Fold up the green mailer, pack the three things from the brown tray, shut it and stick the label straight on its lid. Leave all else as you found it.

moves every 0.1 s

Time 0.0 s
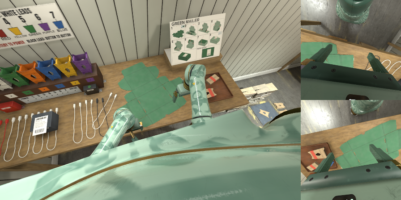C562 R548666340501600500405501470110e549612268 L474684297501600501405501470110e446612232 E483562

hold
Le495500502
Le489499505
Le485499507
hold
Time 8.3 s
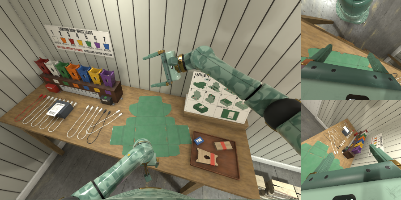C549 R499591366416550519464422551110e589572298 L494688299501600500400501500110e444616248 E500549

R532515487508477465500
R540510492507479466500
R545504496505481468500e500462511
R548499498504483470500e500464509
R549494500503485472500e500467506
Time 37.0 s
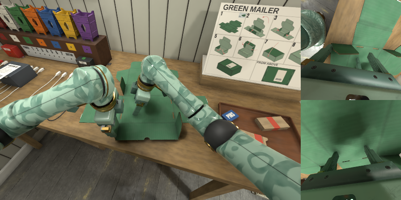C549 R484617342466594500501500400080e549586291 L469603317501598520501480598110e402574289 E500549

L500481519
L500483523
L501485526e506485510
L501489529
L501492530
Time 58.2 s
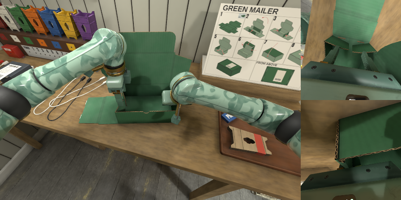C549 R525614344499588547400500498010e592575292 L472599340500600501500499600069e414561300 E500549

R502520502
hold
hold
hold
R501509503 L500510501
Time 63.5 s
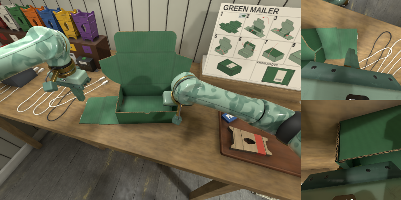C549 R526615343499589545400500497009e593575291 L433598335501600500402501518000e383550282 E500549

L473522507500479501500
L483519505501489500500
L491513503501496500500
L496506501
hold
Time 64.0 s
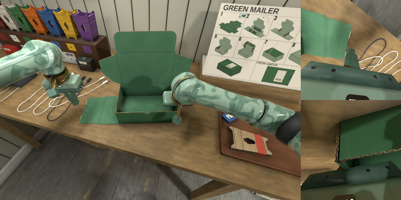C549 R526615343499589545400500497009e593575291 L424606337500600500400500497000e381553279 E500549

hold
hold
L499513501
L498525502500501500500
L499528501
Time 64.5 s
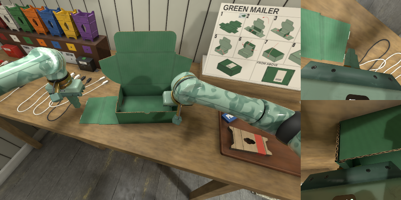C549 R526615343499589545400500497009e593575291 L423613338500600500400500498000e381555278 E500549

L501522500
L502515500
L503508501
L505503500
L508501500
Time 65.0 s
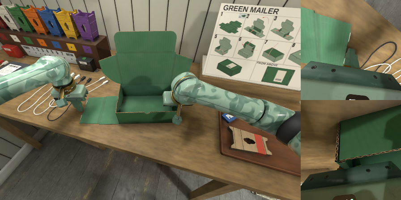C549 R526615343499589545400500497009e593575291 L424618338500600500400500498000e383559279 E500549

L508496500
L506489500
L506479500
L510474500
L513475500
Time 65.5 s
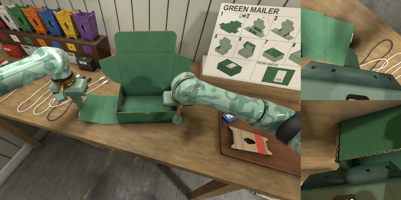C549 R526615343499589545400500498009e593575291 L427609338499600501400499498000e383555280 E500549

L513481500
L503493500
L491507499
L485521499
L486528500
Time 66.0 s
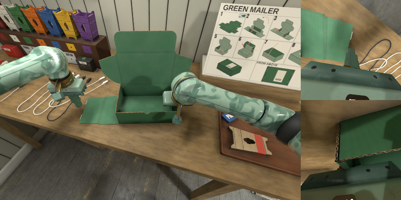C549 R526615343499589545400500497009e593575291 L425612338500600500400500498000e382555279 E500549

L492525500
L498517500
L505508500
L508502500
L508497500
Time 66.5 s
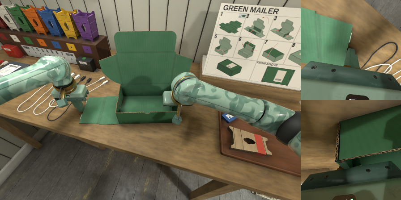C549 R526615343499589545400500497009e593575291 L425618338500600500400500498000e383559279 E500549

L506492500500500499500
L505486500500500492500
L508483500500500484500
L513482500500500478500
L519481500500500475500
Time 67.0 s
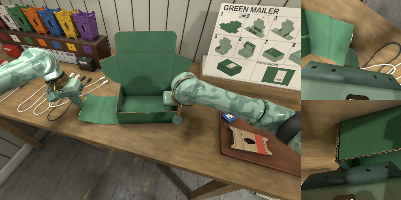C549 R526615343499589545400500497009e593575291 L428610338523597500403523498000e380557276 E500549

L525484501501500475500
L530490501501500477500
L530500501500500482500
L526506500500500487500
L522510500
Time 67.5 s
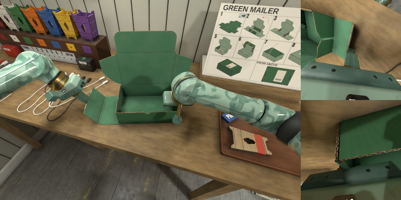C549 R526615343499589545400500498009e593575291 L440607338552585501415552499000e379561273 E500549

L520509500500500497500
L518506499499501495500
L511494501500500492518
L510493500500500488500
L513497500501500484538
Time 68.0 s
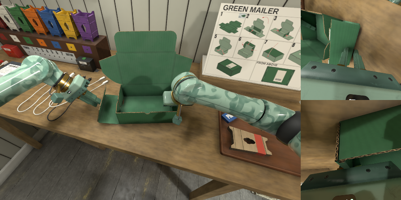C549 R526615343499589545400500497009e593575291 L447607338563577501423563499032e380564273 E500549

L518501501501500481500
L520500501500500481517
L521494501500500491500
L521486500500500503492
L521482500500500511500
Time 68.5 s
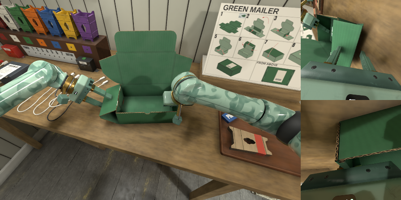C549 R526615343499589545400500497009e593575291 L457603338574567501433574499055e382568273 E500549

L520484500499500514488
L521488501499500516500
L522492501500500517500
L515495501500500512500
hold
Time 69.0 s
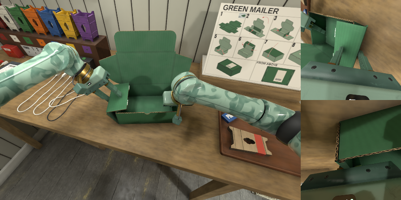C549 R526615343499589545400500497009e593575291 L466598338556583501417556499047e388561283 E500549

hold
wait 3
L501501501
hold
hold
hold
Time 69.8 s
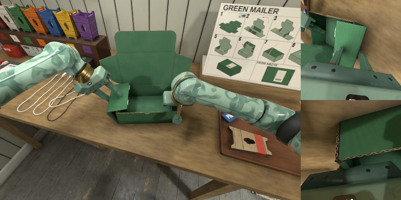C549 R526615343499589545400500497009e593575291 L466599339556583501417556499047e388561284 E500549

L510499502503500505497
L519499502506500511500
L518506502511499519500
L509514502514497525500
L503518503517496525500
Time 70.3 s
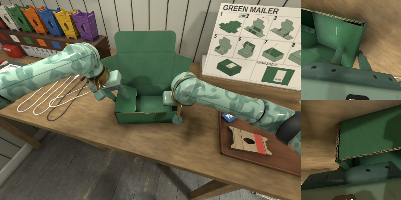C549 R526615343499589545400500497009e593575291 L472602340529594518404529503044e394557290 E500549

L501518504518495522500e517502512
L497518503518495519500e514507508
L494516502516495515500
L489514502513496510500
L487513501508498506500
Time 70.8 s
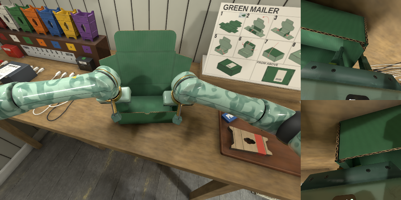C549 R526615342499589545400500497009e593575291 L469610341502589545400502499044e400559293 E500549

L490509501504499504500
L494505500501500502465
hold
hold
hold
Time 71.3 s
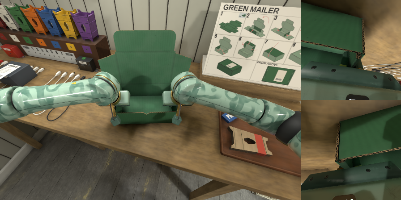C549 R525615342498589545400499497009e592575291 L468611340500588547400501499011e399561292 E500549

hold
L496502502
L496505502
L496508501
L495512501
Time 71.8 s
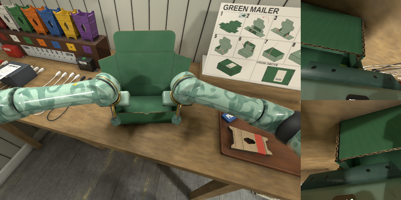C549 R525615342499589545400500497009e592575291 L468612341500588548400501499010e399562292 E500549

L495516501
L495518501
L495517501
hold
hold
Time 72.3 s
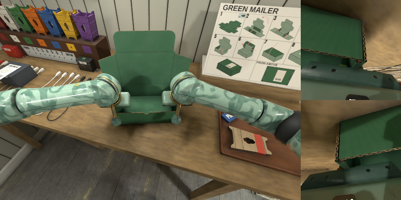C549 R525615343499589545400500497009e592575292 L468614341500589546400500498010e399562292 E500549

hold
R501503501 L498507502
R501501500503500500527 L500502501502500501526
R501499500 L501499501
R500496500 L501497501
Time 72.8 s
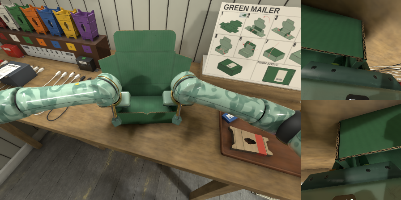C549 R526614342499589546400500498036e593575291 L468613340499589546400499498036e400562292 E500549

R500491499500499500500 L501492500500500499500
R501482498496499500500 L501485498497500499500
R504468495489499500500 L500472495491501500500
R508459490483497499540 L498461492486502500500
R520459486479492497540 L493455491482506501500
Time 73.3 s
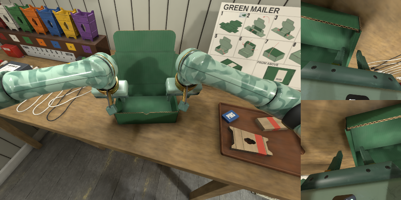C549 R528600339498596529400500494069e593565295 L468600338500595533400500501036e400554294 E500549

R533467482479486496540 L487456492480513502508
R546479478482480496500 L481462494483523503500
R555490475485474497500 L476468496487531503500
R558498471489470497500 L472472498489536504500
R557503466493467497500e541505462 L472473501491539504500
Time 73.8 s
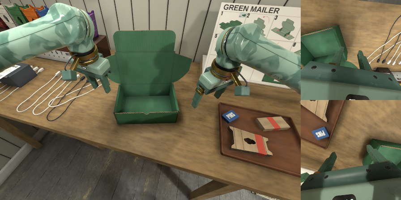C549 R554592327499600503412501452094e610554287 L456583336502600507413498549044e395541293 E500549

R555506461496464498500e541509455 L475472506493539503500
R552509457498463498500 L479471512495539502500
R550511455499464499500 L486468521497540502500
R547513457499466499500 L491465529498540501500
R541515462499473499500 L495466531499537501500e524479513
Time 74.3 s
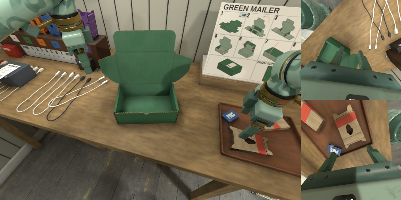C549 R580597305500600501458501409094e631556259 L447566346501600500466501594044e398535295 E500549

R533516469499481499500 L497469529500533500500e524477511
R522513479499490500500 L498477522501525500500e519481508
R513509488500496500500 L498485514501516500500e512487504
R505505495 L499493508e507493503
L500497503501502500500
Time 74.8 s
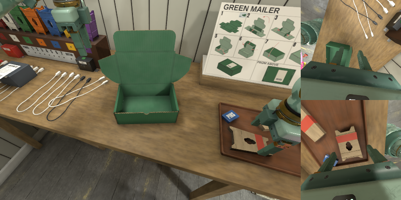C549 R588602297500600500471500404094e637549243 L447557355501600499498501600044e407526299 E500549

R500500499 L500500500
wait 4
R500500499
hold
hold
hold
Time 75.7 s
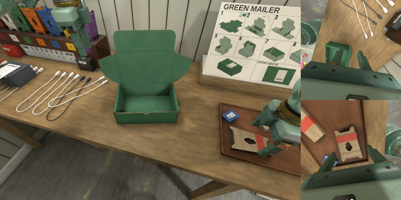C549 R588602297500600500470500405094e637549243 L447557355501600500498500600044e407527298 E500549

R500506500
R500513501
R500521503
R500527504
R501524503
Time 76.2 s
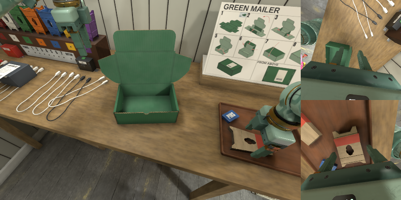C549 R588612298500600500470500405094e636552244 L447557355501600500498500600044e407527298 E500549

R501516502
R500508500500500500500
hold
hold
R500499500500500500477
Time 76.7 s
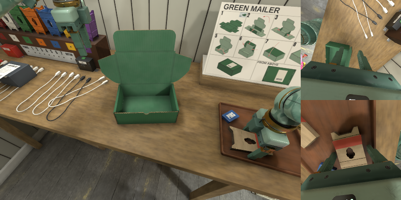C549 R589615299500600500470500405094e636554244 L447557355501600500498500600044e407527298 E500549

hold
hold
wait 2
R500500499500501500492
hold
hold
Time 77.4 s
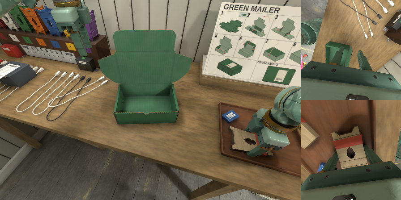C549 R589615299500600500470500405078e636554244 L447557355501600500498500600044e407527298 E500549

R500494500
R499487501
R494478505500505500500
R487472511500511500500
R476471522500521500500
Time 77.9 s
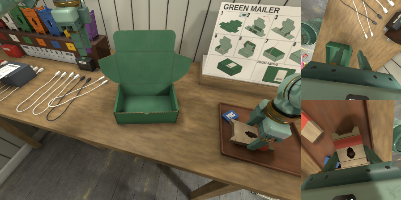C549 R585606302500600500459500409078e635555248 L447557355501600500498500600044e407527299 E500549

R467473531500531500500
R459475539500538500500
R455476542500542500500
R452478541500542500500
R450480539500539500500
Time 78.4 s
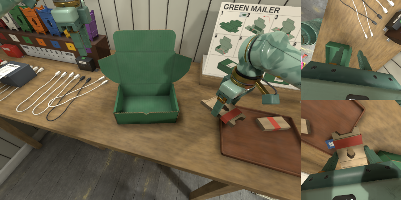C549 R562594323500600499410500457078e620556277 L447557355500600500498500600044e407527298 E500549

R447485535501532500500e456488546
R443490530501525500500e452492541
R439495524501518501500
R436498520501513501500
R435500516501508501500
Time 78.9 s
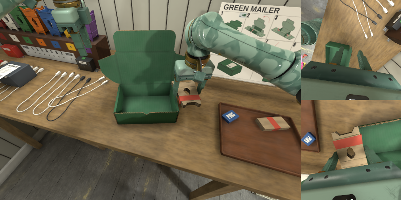C549 R531590337501600499400501493078e594550299 L447558355501600500498500600044e407527298 E500549

R434501511501505501500e443501520
R433503506501503501500e441504515
R433505502e441503510
R437504501e444501505
R445503500e449501501
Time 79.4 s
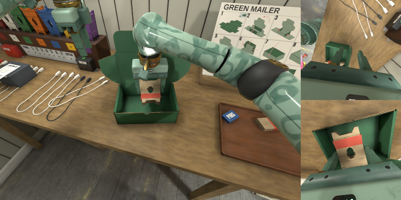C549 R498592340502600499400502496078e562549306 L447558355501600500498500600044e407527298 E500549

R459503499
R474502500
R487501500
hold
hold
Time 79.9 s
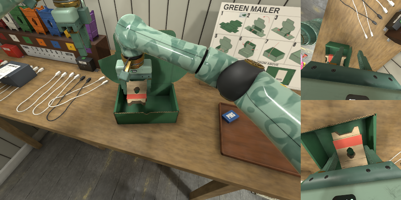C549 R488592340501600500400501496078e550549306 L447557355501600500498500600044e407527298 E500549

hold
hold
R500508500
R499517500500501501500
R498530500
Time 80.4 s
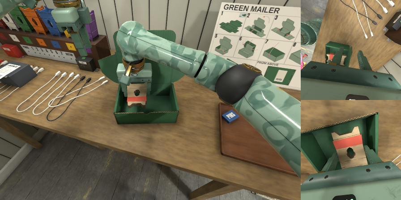C549 R488597340500600500400500497078e550551305 L447558355501600500498500600044e407527298 E500549

R498539500
R499541499500501500500
R500536499
R500525499
R500514499501500500511
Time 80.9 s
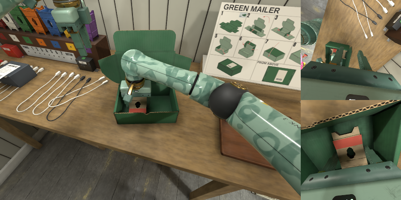C549 R487615340500600499400500498078e549562303 L447557355501600500498500600044e407527298 E500549

R500505500
R500501500
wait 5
R500499499
hold
hold
hold
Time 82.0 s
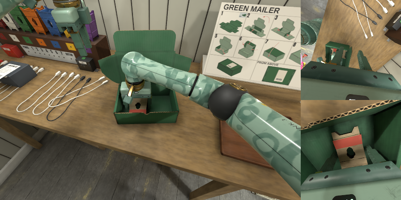C549 R487616340500600500400500498089e549563302 L447557355501600500498500600044e407527298 E500549

R500491500
R501481499
R501466499
R503455498
R512453498
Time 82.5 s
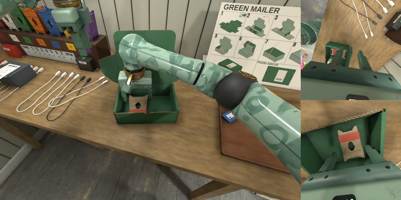C549 R488601340500600500400500498089e551556305 L447557355501600500498500600044e407527298 E500549

R523459497500500500477
R540473497e539488503
R553486496e550497499
R562495496e557502495
R566499496499499499500e559503490
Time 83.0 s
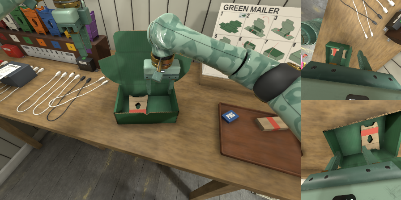C549 R513591338499600501400499498066e572550306 L447558355501600500498500600044e407527299 E500549

R566501496499496499500e557504485
R565500494499491500500e553505481
R562501492499481500500e549508478
R560501492499471499500e543510476
R558501490500464499500e540512473
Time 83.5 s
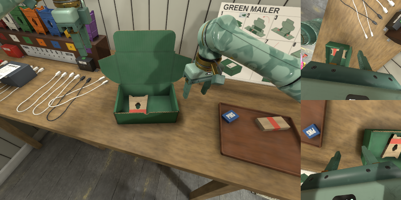C549 R545591335499600500406499466066e600554295 L447558355501600500498500600044e407527298 E500549

R559501488500461499500e538512470
R561503486500462499500e537512466
R563504486500465499500e535511463
R565505485500466499500e534507460
R566505484499467499500e533501458
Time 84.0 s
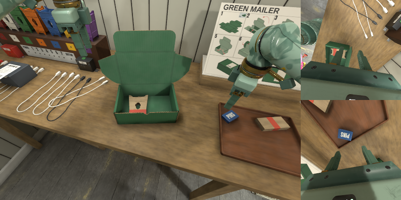C549 R577593328499600500447500415066e619560277 L447558355501600500498500600044e407527299 E500549

R566504484500467499500
R566504484500468499500
R564506485500470499500
R562508486500472499500e515502465
R553511487500478499500e510504471
